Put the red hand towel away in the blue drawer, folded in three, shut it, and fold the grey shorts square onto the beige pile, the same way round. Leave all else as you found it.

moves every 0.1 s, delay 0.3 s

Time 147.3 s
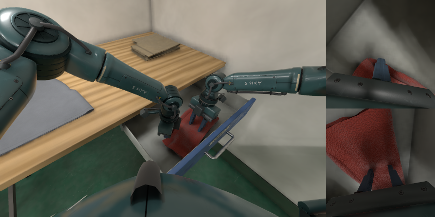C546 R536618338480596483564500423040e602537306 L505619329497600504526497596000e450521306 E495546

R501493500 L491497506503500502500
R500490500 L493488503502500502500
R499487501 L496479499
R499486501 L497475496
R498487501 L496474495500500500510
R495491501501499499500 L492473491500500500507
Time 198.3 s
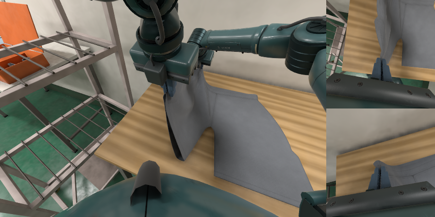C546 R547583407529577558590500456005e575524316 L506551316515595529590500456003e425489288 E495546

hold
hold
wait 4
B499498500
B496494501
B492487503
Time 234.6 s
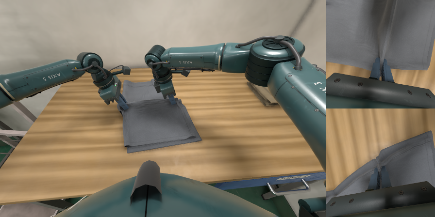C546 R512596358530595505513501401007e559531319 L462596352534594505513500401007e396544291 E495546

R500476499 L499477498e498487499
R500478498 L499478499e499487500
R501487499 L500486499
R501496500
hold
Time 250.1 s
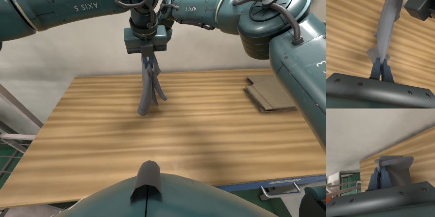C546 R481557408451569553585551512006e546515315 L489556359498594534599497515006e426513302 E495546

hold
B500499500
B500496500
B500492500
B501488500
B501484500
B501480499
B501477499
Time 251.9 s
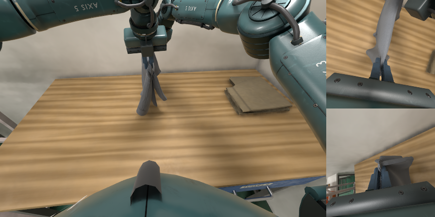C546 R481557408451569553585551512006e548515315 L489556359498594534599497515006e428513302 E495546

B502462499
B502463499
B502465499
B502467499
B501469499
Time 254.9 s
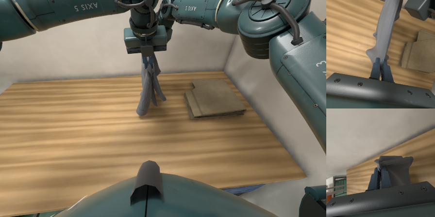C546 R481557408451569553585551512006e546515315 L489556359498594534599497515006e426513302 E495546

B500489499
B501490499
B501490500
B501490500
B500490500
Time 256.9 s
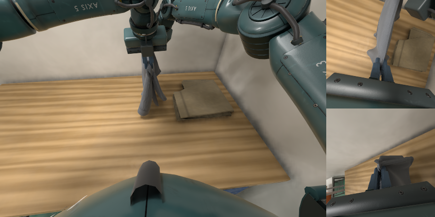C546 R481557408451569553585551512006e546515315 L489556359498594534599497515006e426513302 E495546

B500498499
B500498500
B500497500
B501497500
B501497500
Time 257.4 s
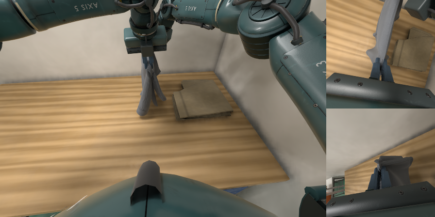C546 R481557408451569553585551512006e546515315 L489556359498594534599497515006e426513302 E495546

B500496500
B500496500
B500496500
B500496500
B500495500
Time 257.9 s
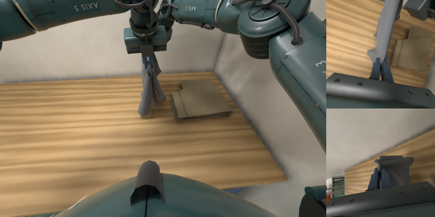C546 R481557408451569553585551512006e547515315 L489556359498594534599497515006e426513302 E495546

B500495500
B501495500
B501495500
B500495500
R500500500500500500500
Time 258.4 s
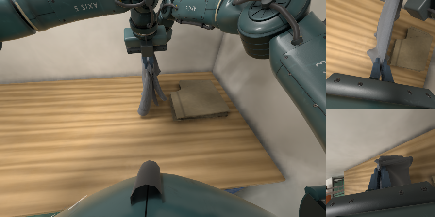C546 R481557408451569553585551512006e546515315 L489556359498594534599497515006e426513302 E495546

hold
R500500501
hold
hold
hold
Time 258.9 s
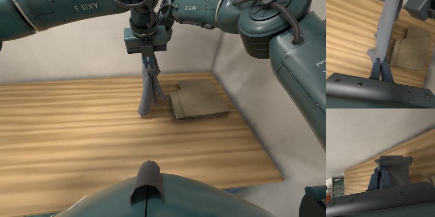C546 R482557408451569553585551512006e546515315 L489556359498594534599497515006e425513302 E495546

hold
hold
hold
hold
R500500500500500500500
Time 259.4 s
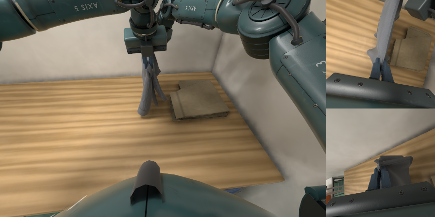C546 R481557408451569553585551512006e546515315 L489556359498594534599497515006e425513302 E495546

hold
hold
hold
hold
hold
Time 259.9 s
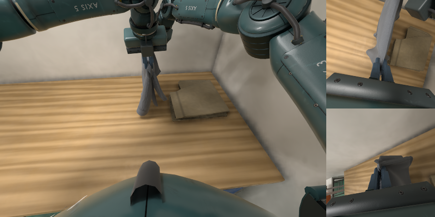C546 R482557408451570552585551512006e546515315 L489556359498594534599497515006e425513302 E495546

hold
R499501501
B500501500
B500502500
B500499500
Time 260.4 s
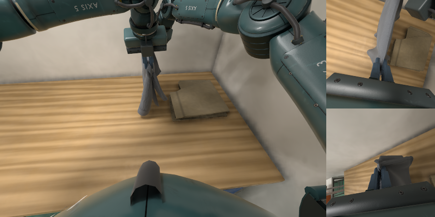C546 R482557408451570553585551512006e546515315 L489556359498594534599497515006e425513302 E495546

B500499500
B500500500
hold
hold
hold
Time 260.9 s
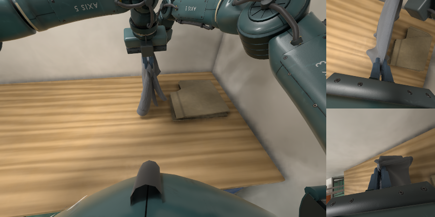C546 R482557408451570552585551512006e546515315 L489556359498594534599497515006e426513302 E495546

hold
hold
hold
hold
hold
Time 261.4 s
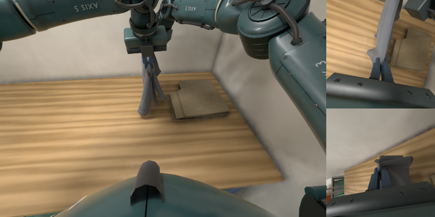C546 R481557408451570552585551512006e546515315 L489556359498594534599497515006e425513302 E495546

hold
hold
hold
B500498500
B498492500
B496484500
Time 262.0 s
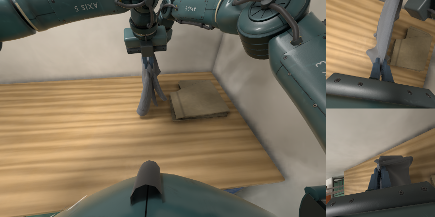C546 R481557408451570552585551512006e546515315 L489556359498594534599497515006e425513302 E495546

R502498500 B495477500
B495473500
B494473500
B495476500
B496482500
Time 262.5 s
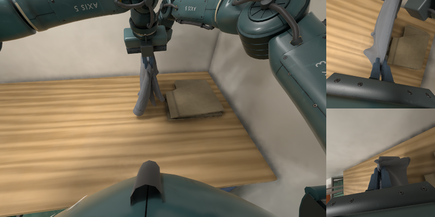C546 R481557408451570552585551512006e544515315 L489556359498594534599497515006e424513302 E495546

B498491500
hold
hold
hold
hold
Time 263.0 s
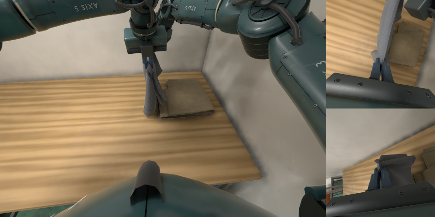C546 R481557408451570552585551512006e546515315 L489556359498594534599497515006e425513302 E495546

hold
hold
hold
hold
hold
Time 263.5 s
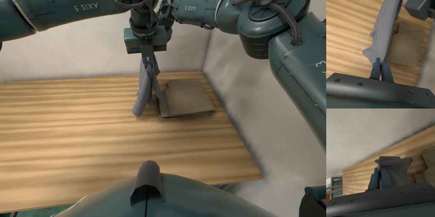C546 R481557408451570552585551512006e546515315 L489556359498594534599497515006e426513302 E495546

hold
hold
hold
hold
hold
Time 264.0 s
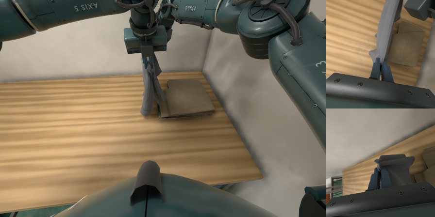C546 R481557408451570552585551512006e546515315 L489556359498594534599497515006e426513302 E495546

hold
hold
hold
hold
hold
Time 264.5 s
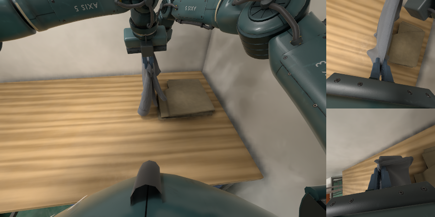C546 R481557408451570552585551512006e546515315 L489556359498594534599497515006e426513302 E495546

hold
hold
hold
hold
hold
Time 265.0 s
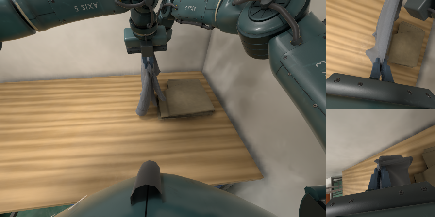C546 R481557408451570552585551512006e546515315 L489556359498594534599497515006e426513302 E495546

hold
hold
hold
hold
hold
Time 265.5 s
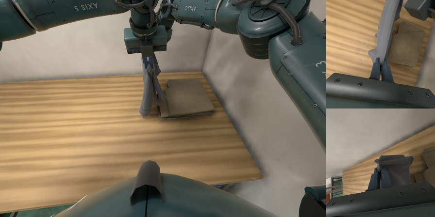C546 R481557408451570552585551512006e546515315 L489556359498594534599497515006e426513302 E495546

hold
hold
hold
hold
hold
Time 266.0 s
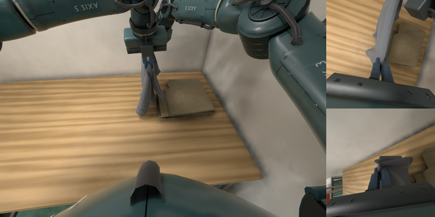C546 R481557408451570552585551512006e546515315 L489556359498594534599497515006e426513302 E495546

hold
hold
hold
hold
hold
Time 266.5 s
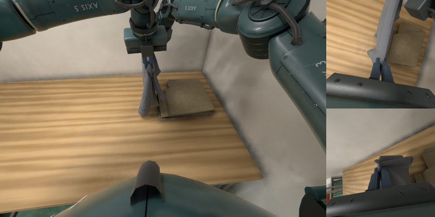C546 R481557408451570552585551512006e546515315 L489556359498594534599497515006e426513302 E495546

hold
hold
hold
hold
hold
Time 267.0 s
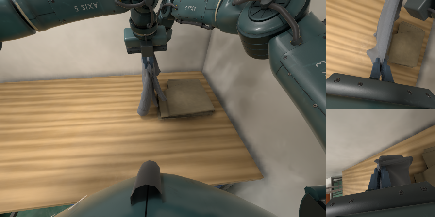C546 R481557408451570552585551512006e546515315 L489556359498594534599497515006e426513302 E495546

hold
hold
hold
hold
hold
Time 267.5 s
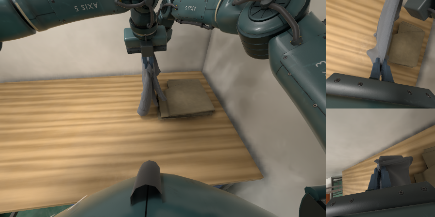C546 R481557408451570552585551512006e546515315 L489556359498594534599497515006e426513302 E495546

hold
hold
hold
hold
hold
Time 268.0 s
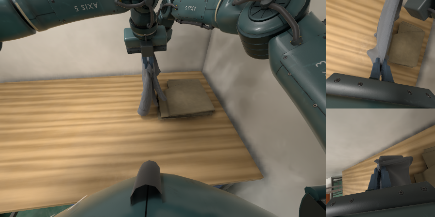C546 R481557408451570552585551512006e546515315 L489556359498594534599497515006e426513302 E495546

hold
hold
hold
hold
hold
hold
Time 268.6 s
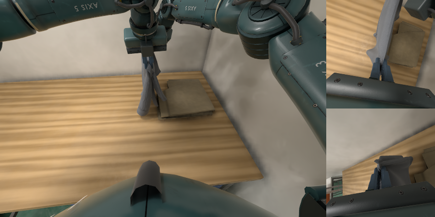C546 R481557408451570552585551512006e546515315 L489556359498594534599497515006e426513302 E495546

hold
hold
hold
R500505501500500505500 L499505501499500505500
R500511502500501509500 L499511502499500511500
R500514504500501511500e516516507 L499513503498501513500
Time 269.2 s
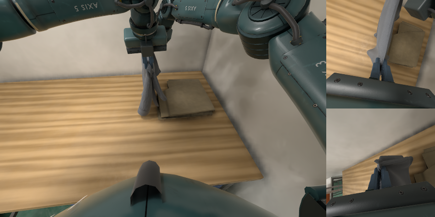C546 R481557408451570552585551512006e546515315 L489556359498594534599497515006e426513302 E495546

R499513503500501512500 L499513503498501513500
R499513503500501512500 L498513502498500513500
R499513503499500512500 L498513502499500513500
R499513503499500512500 L498513502499501513500
R499513503500501511500 L499513503498501513500
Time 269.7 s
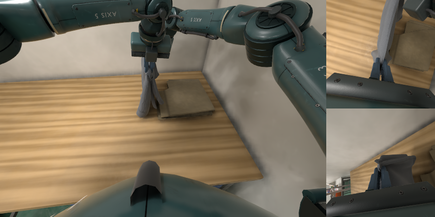C546 R481563410441561553575565510006e554522317 L488563360480593532598516514006e436514304 E495546

R499513503500501511500 L499513503498500513500
R499512503500501511500 L499512502499500512500
R500508502500501507500 L499507501499500507500
R500502501
hold
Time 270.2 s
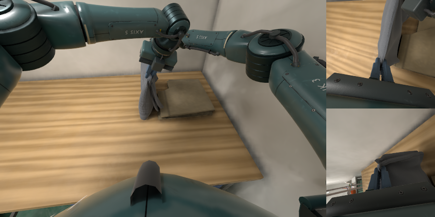C546 R481571411429547553559581508006e558534319 L487570362457585529590542512006e448517305 E495546

hold
hold
hold
hold
R499499500
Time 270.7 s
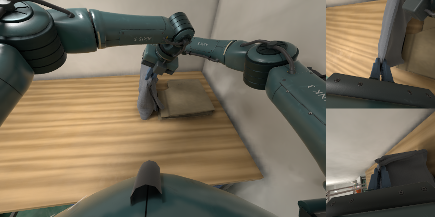C546 R481571412428545553557582507006e558535319 L487571362455585528589543512006e449517305 E495546

hold
hold
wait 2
R496495500 L496496499
R491490500 L491491499
R488488499 L488489498
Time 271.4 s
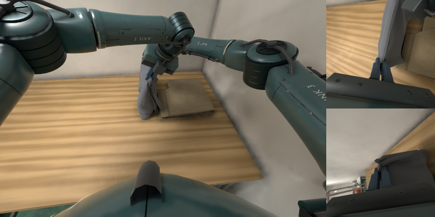C546 R480571412428545553557582508006e558535319 L487571362455585528589543512006e449517305 E495546

R489489499501501501500 L489489498
R490489499 L490489499
R491489499501501500500 L490489499
R494493500
R498499500 L498498499500500501500
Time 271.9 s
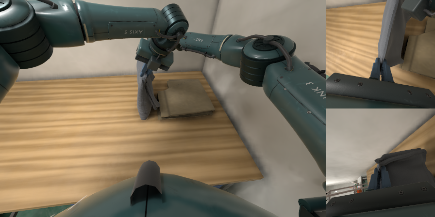C546 R475566411428544553557582508006e555532319 L482566361455585529589543512006e444514305 E495546

R504506501 L505505500
R509511501499500501500 L509511500
R511513501499499501500 L511514500
R510514501 L510513501
R509512501500499499500 L509512501
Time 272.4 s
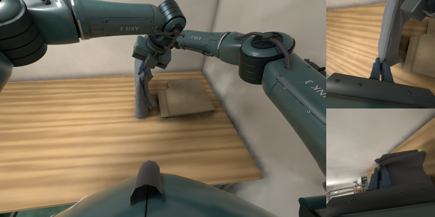C546 R476567411428545553557582507006e555532319 L482567361455584528589544512006e444514305 E495546

R508511501 L509510500500500499500
R508509501500500499500 L509510500
R508509501 L507509501500500499500
R505505501 L504505500
hold
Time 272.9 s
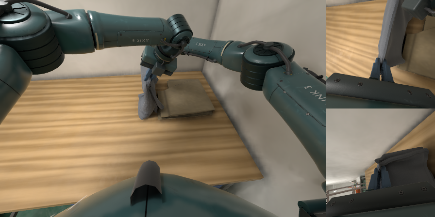C546 R480573412428546552558581508006e558536319 L487573362456585528590543512006e449518306 E495546

hold
hold
hold
hold
R501500500501500499500 L501500500500500499500
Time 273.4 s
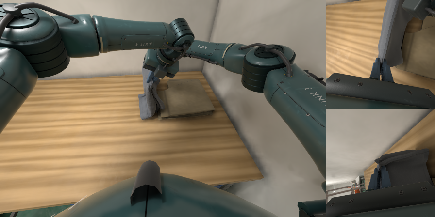C546 R482574412429546552558581507006e558537319 L488574362456585529590542512006e450519306 E495546

R506500501501500497500 L507500501500500497500
R512500502501501496500 L512501501501500494500
R515501502501501495500 L515501501501500493500
R516501502501500494500 L515501501501500492500
R515501502501500493500 L515501501501500492500
